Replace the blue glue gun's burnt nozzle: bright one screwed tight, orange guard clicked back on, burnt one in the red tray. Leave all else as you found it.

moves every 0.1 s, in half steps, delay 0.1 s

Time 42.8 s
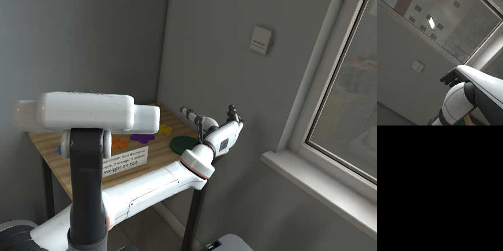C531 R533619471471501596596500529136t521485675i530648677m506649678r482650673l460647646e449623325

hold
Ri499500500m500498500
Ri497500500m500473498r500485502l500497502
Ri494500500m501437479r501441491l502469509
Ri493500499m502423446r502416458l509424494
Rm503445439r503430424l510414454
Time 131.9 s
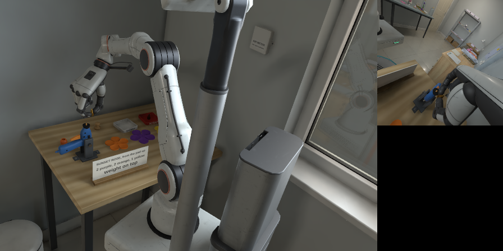C531 R424671527500600501450501413001t525550654i527582657m509564588r486561579l469560572e488583473

R492526476498488502500
R499518492498496502500
R502508498
Rt503510496i501490495
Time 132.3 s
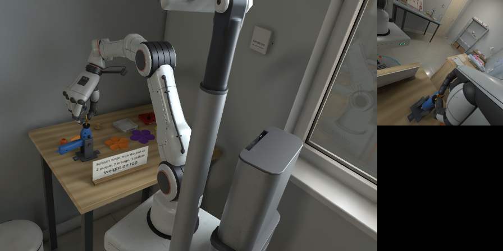C531 R421675521500600500460500409001t525550654i527582657m509564588r486561579l469560572e486583472

Rt502506498i500494497
hold
hold
hold
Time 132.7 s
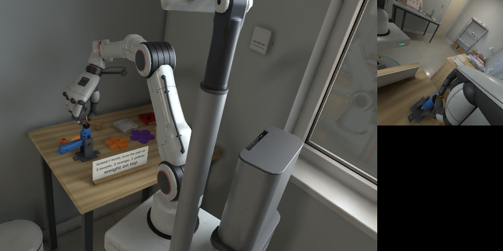C531 R421676521500600499459499409002t526550654i526582657m509564588r486561579l469560572e486584473

hold
R502500500
hold
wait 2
R503498496507500497500
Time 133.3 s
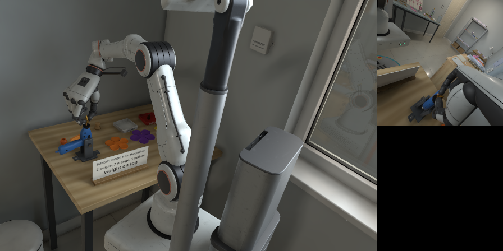C531 R421676522500600499459499409002t526550655i526582657m509564588r486561579l469560572e486584473

R503500496515500495500
R501500496515500495500t501507497i501493497
R501500496511500496500
R502502498i501494497
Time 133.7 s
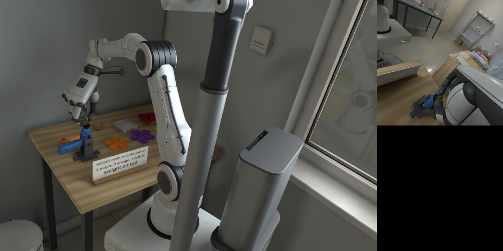C531 R421676522504600507459508409002t526550654i526582657m509564588r486561579l469560572e486581469

R502502498502500500500
R502504498
R500504498
R500506498
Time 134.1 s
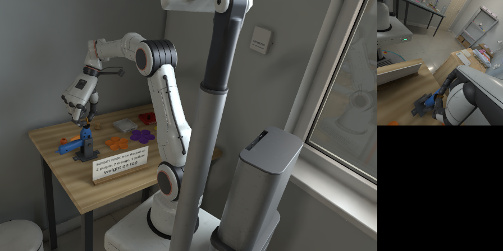C531 R422677522504599510459511409002t526550654i526582657m509564588r486561579l469560572e487581468

R502508498t501508497i501492496
Rt501509497i502490495
Rt501510496i502489494
Rt502512495i503487493
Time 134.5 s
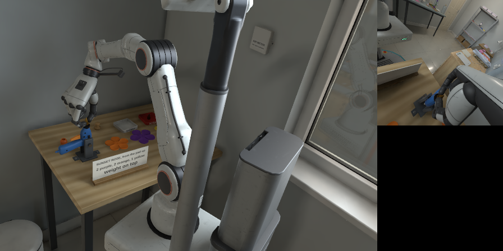C531 R421678522504599510459511409002t526550654i526582657m509564588r486561579l469560572e487581468

Rt502513494i503486492
R502504500500502500500t502514494
R502504500500516500500t502513495i502486493
R502504500500530500500t502512495i502487493
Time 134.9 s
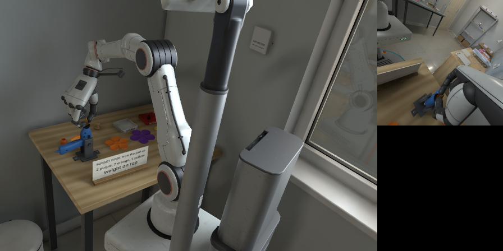C531 R421678522505599510457511410001t526550654i526582657m509564588r486561579l469560572e487581468

R502504502500542500500
R502504502500554500500
R502504502502572500500t502511496i502488494
R502504502502588502500
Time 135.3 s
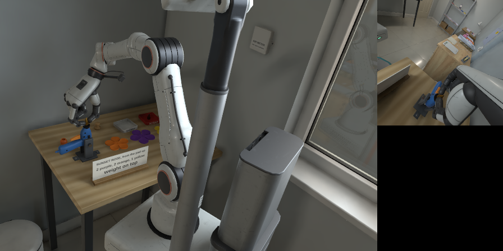C531 R421678522509599507428511432001t525550654i526582657m509564588r486561579l469560572e491578465

R504504503501592504500
R504504503501592504500
R504504503502584502500
R504506501504576503500
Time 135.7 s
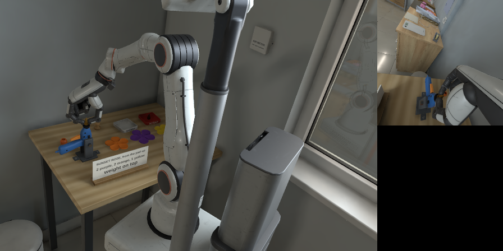C531 R422678522510599500401510493001t525550654i526582657m509564588r486561579l469560572e500571453

R504506501503570505500
R504506501504560503500
R504506501504552503500
R504506501504546503500
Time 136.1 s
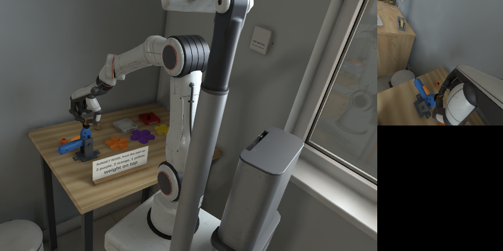C531 R422678522508600496408508537001t525550654i526582656m509564588r486561579l469560572e506567442

R504506501504542501500
R504506501502538498500
R504506501502534500500
R504506501502532500500
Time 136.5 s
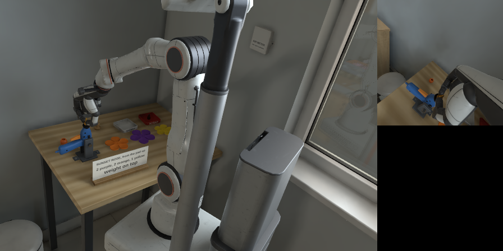C531 R422678522505600495427507568001t526550654i526581656m509564588r486561579l469560572e509567438

R504506499502532500500
R504506499502536500500
R504506501504538499500
R504506499504542499500
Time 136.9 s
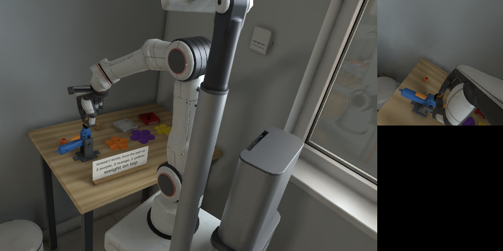C531 R422678522503600495444506582001t525550654i526582657m509564588r486561579l469560572e510566436

R504506499502546500500
R504506499502552500500
R504504499504564499500
R504504499505576497500
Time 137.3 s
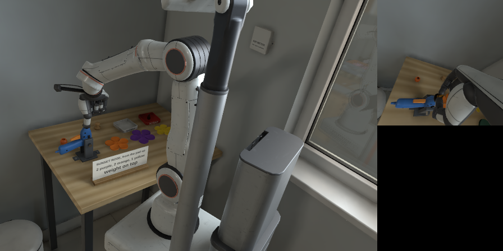C531 R422678521500600496481504598001t525551654i526582657m509564588r486561579l469560572e508567436

R504504499505586497500
R502504498505592497500
R503504496505598497500
R501506496503600496500
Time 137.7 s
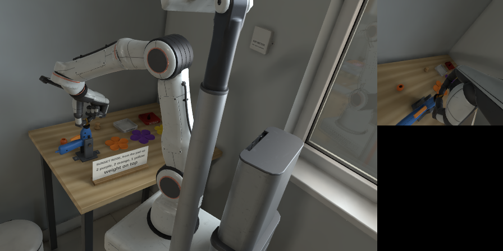C531 R423678521498600499546502589001t525550654i526581657m509564588r486561579l469560572e496569441

R500506498501602496500
R500506498498604498500
R500506498498608498500
R500506500498610498500
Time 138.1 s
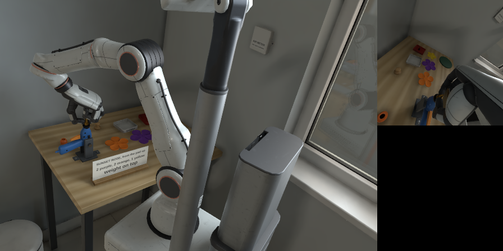C531 R422678520499600501592501540001t525550654i526581657m509564588r486561579l469560572e478578452

R500506500498608500500
R500506502498608500500
R500506502498606500500
R500506502498602502500
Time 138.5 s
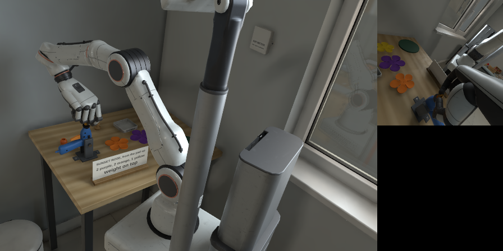C531 R422678520500600501591500459001t525550654i526581657m509564588r486561579l469560572e468590466

R500504502498600502500
R502504502500596502500
R502504500500590502500
R502504500497562504500
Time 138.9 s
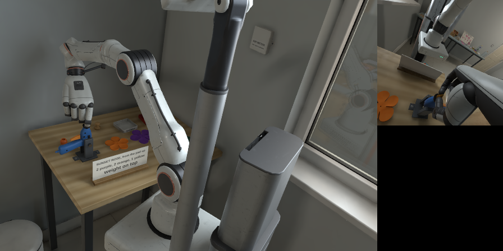C531 R421678521501600501538501407001t525551654i526582656m509564588r486561579l469560572e472593475

R502504500497526504500
R502504498500506502500
hold
Rt502509497i502490494
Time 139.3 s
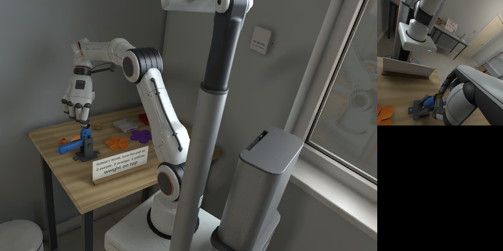C531 R421678521501600500510500400001t525550654i526581656m509564588r486561579l469560572e477591476

Rt501504499i501495498
R502504498500498500500t500499500i500500501
R502502498500496500500i500501500
R502500500500496500500t500498500i500502500
R502500498500472500500t500498500i500502499
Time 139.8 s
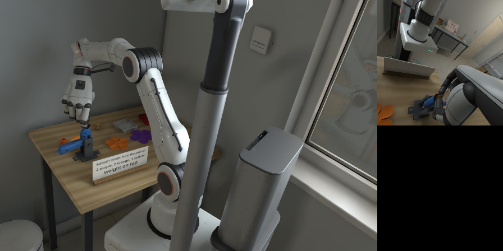C531 R421678521500600501512501401003t525549654i526583657m509564588r486561579l469560572e476591476

R503500496500436500500t500496500i499504499
R501500496500412500500t500496501i499506500m500498507r500498506l501498505
R502498498500404498500i499505500m500497510r500498505l500498505
R503498496500398498500m500498511r500497509l501497508
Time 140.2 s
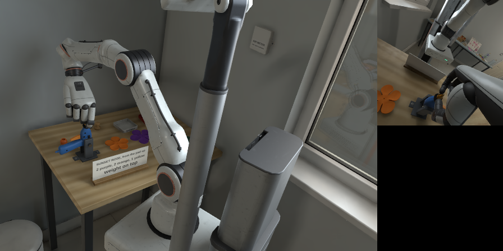C531 R421679521499600501559501419009t525545654i525588656m509562592r486560583l469558574e472593474

R503498496501396496500t499500500i500499500m500500509r500500505l500499505
R505498497501394496500t499500500i500499500m500501507r500500505l500500504
R506498499501394496500m500500503r500500503l501500502
R506496499502392498500m499500502r500500503l501500502
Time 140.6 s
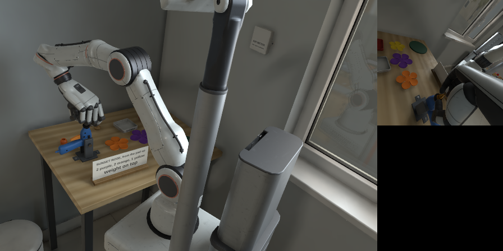C531 R422679520499600500599501484010t524544655i525589656m509562604r486559590l469557581e469588464

R504496499502392498500r500500502l501500502
R504496501502392498500r500499502l500500502
R504498503500394498500
R506496501500396500500r500499501l501499501
